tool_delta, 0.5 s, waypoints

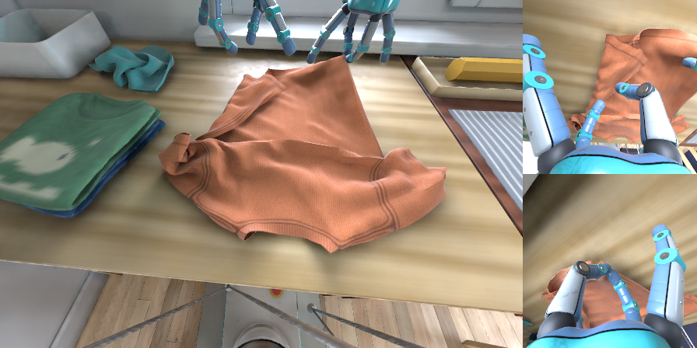R 174 181 401, -2 100 -1, 8 -1 -100, 0, tips 0 -7 120, 75 0 122, 0 3 118, -75 0 122. L -32 132 351, 3 100 -1, 66 -1 75, 26, tips 0 20 123, 96 0 108, 0 -20 123, -96 0 109. Base. Head 0 56. Camera 239, 0 83 56, 100 0 0

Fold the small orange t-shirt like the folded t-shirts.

R525497496501499507500t500524480i500500500m500472472r499500500 L480538526501502498501i500500500m500500500r500500500 B500500500
